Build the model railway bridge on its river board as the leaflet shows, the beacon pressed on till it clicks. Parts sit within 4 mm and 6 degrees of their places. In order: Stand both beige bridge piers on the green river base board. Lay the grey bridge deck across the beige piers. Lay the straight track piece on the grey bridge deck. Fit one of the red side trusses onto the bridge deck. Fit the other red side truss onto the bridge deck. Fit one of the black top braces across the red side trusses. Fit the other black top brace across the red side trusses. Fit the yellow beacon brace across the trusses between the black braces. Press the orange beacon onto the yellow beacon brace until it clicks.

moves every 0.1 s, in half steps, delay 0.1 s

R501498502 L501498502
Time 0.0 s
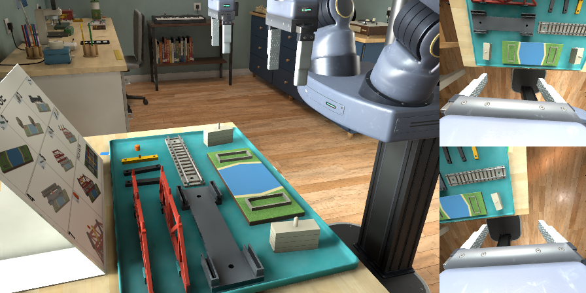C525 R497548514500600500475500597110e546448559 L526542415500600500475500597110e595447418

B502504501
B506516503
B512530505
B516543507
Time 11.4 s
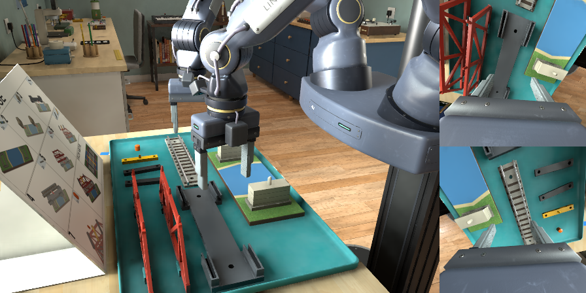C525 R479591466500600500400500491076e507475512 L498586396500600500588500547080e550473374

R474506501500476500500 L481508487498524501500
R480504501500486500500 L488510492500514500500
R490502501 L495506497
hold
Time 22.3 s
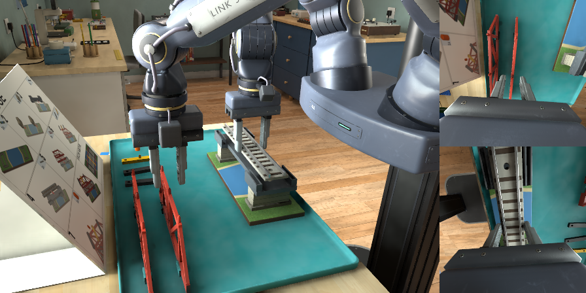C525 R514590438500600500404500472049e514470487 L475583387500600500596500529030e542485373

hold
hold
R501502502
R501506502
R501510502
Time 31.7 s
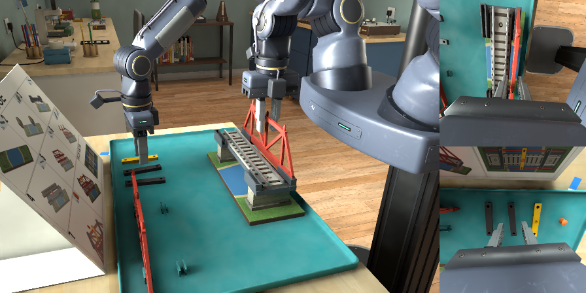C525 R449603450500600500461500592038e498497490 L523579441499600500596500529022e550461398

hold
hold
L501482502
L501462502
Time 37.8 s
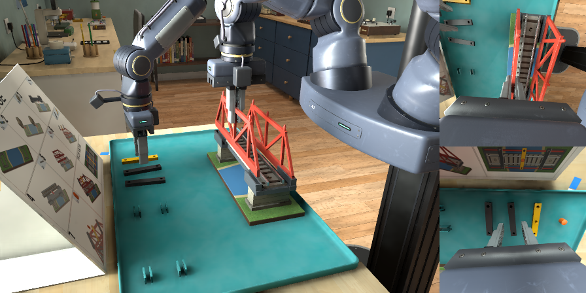C525 R449603450500600500461500592038e498496490 L505573436500600500596500529005e548464393

L501506502
hold
L502500499
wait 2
L503502500498500501500
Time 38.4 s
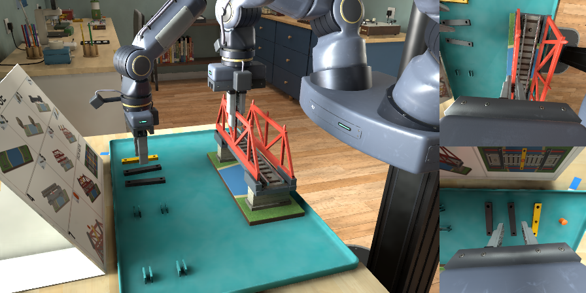C525 R449603450500600500461500592038e498496490 L505575436500600500596500529005e547465393

L503506500
L503508500
L503510500
L503510500
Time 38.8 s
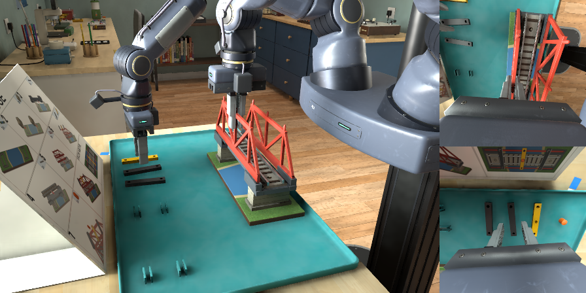C525 R449603450500600500461500592038e498496490 L505576436500600499596501529005e546466394

L503510500
L502510499
L500512500
hold
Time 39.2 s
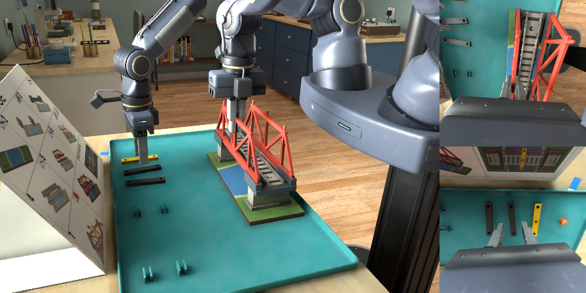C525 R449603450500600500461500592038e498496490 L505578436500600499596501529005e545467395

hold
L503500500
hold
L503500500500500500517
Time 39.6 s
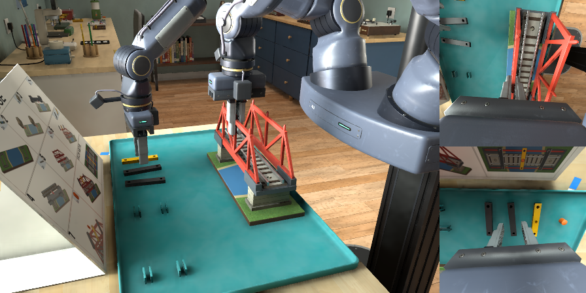C525 R449603450500600500461500592038e498496490 L505579436500600499596501529005e545467395

hold
hold
hold
hold
hold
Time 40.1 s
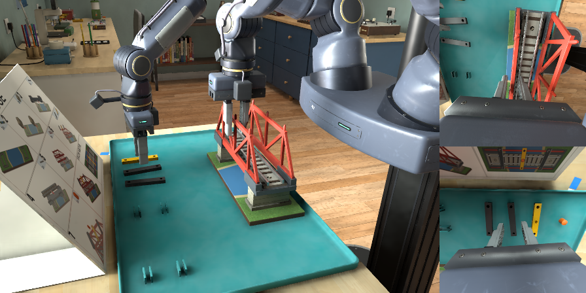C525 R449603450500600500461500592038e498496490 L505579436500600499596500529022e545467395

hold
hold
hold
hold
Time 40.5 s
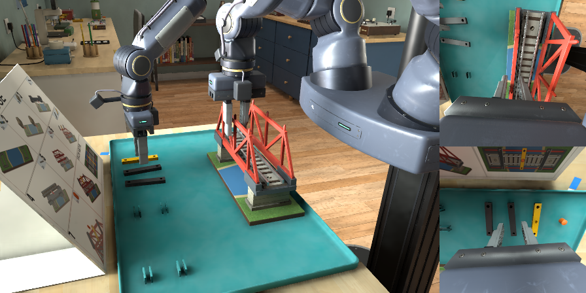C525 R449603450500600500461500592038e498496490 L505579436500600499596500529022e545467395

R502510499 L503482500
R502522499 L503460497
R502530499 L505434488
R501532502500500500462 L511416473
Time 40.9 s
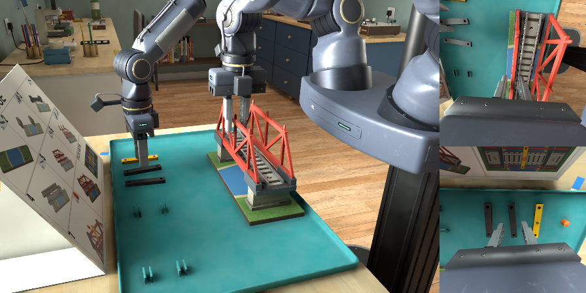C525 R449605450500600500461500592038e497498489 L505576436500600499596501529022e547465394

R503526500 L523422444
R503512500 L534446419
L540470401
L540488398
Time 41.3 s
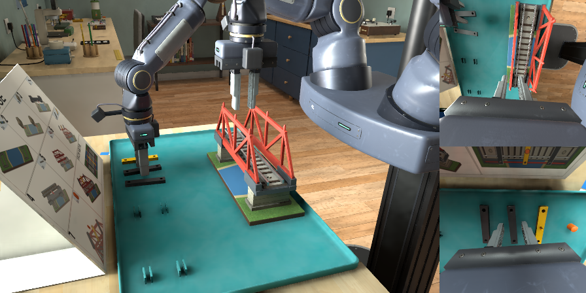C525 R449611450500600500461500592038e496502488 L509561425499600499596501529022e561457386

L539496394
R500498500 L540498396
L542498394
L540498398
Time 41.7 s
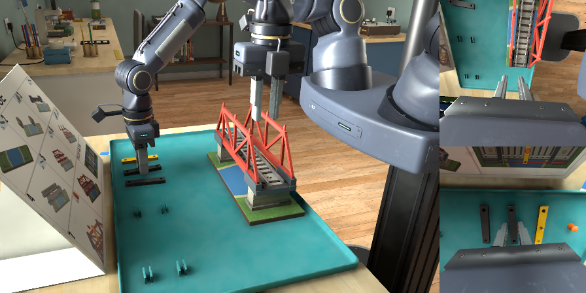C525 R449611450500600500461500592015e496502488 L518559403500600500596501529022e576454377

L535498411
L529498426
L520498452
L513498468
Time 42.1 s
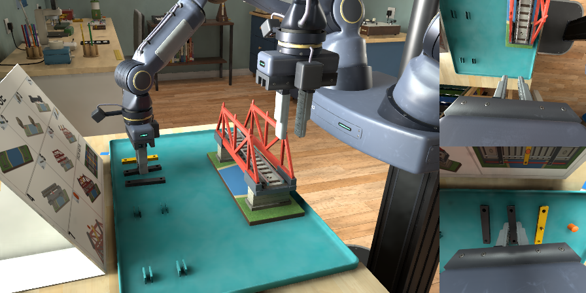C525 R449611450500600500461500592014e496502488 L525559384499600500596501529022e586452374

L506498485
hold
hold
hold
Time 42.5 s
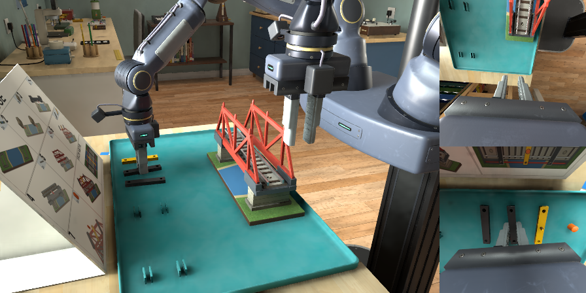C525 R449611450500600500461500592014e496502488 L526559379500600500596500529022e588452373

hold
R501482502500502500500
R501462502
R501432502500502500500
R503406500
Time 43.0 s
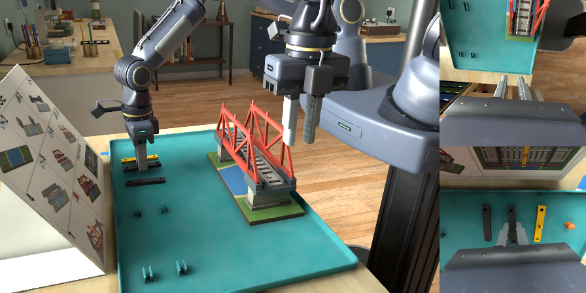C525 R449607450500600500462500593014e497500489 L526559379500600500596500529022e588452373

R503390500500502500500
R508390504502504499500
R521390503
R539398506499504498500
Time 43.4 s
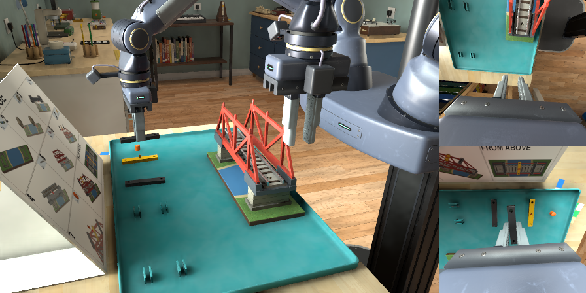C525 R449586450500600500464500593014e502486492 L526559379500600500596500529022e588452373

R566418510e544426534
R587436513500504500500e551426536
R599458516
R608472517502502499500
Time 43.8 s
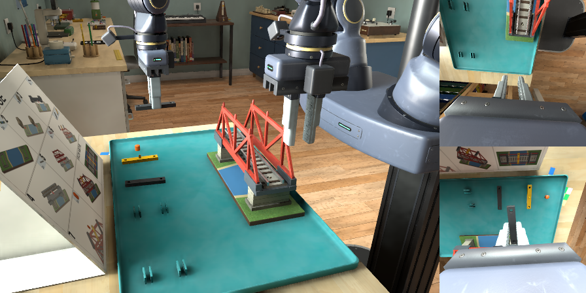C525 R462568452500600500466500594014e512470498 L526559379500600500596500529022e588452373

R611482517500502497500
R608486517499504498500
R611488517500504500500
R608488517
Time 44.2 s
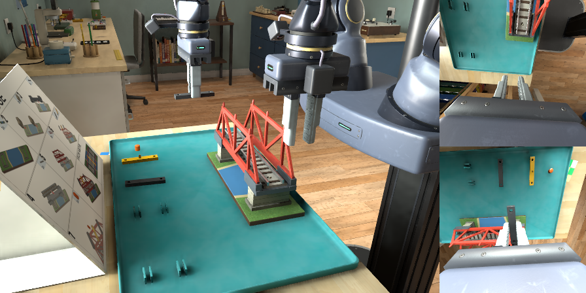C525 R485564455500600500468500595014e524457504 L526559379500600500596500529022e588452373

R598494514502502499500
R577504511500504497500
R548514507 L501500502
R522520505500502500500
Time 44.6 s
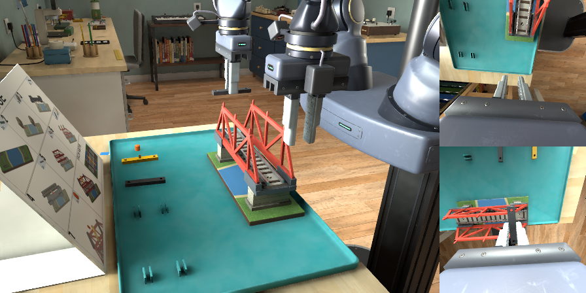C525 R505563458500600500470500596014e534451507 L526559379500600500596500529022e588452373

R508516504500502500500
R504508502
hold
hold
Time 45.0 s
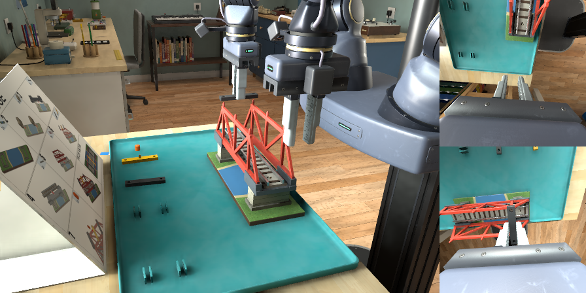C525 R508566459500600500472500596014e534451506 L526559379500600500596500529022e588452373

hold
R501502502498500501500
R501504502
R501508502
R501510502
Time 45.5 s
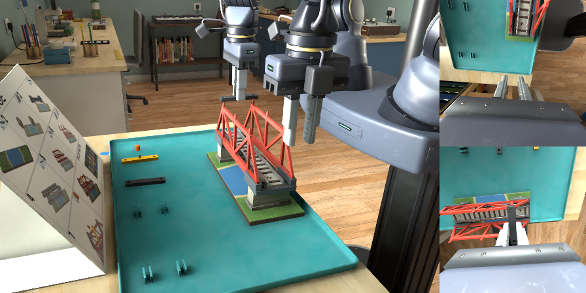C525 R508567459500600500472500596014e534451506 L526559379500600500596500529022e588452373

R501510502
R501510502
R501510502
R501508502
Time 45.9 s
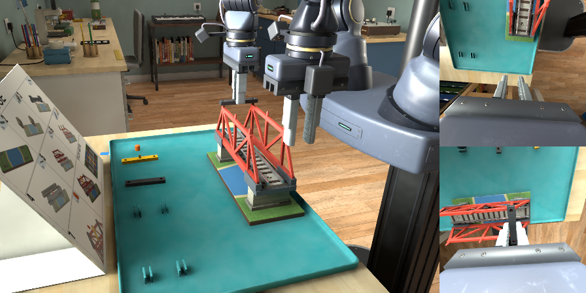C525 R508569459500600500472500596014e532452505 L526559379500600500596500529022e588452373

R501504502
hold
hold
R501500502500500500517
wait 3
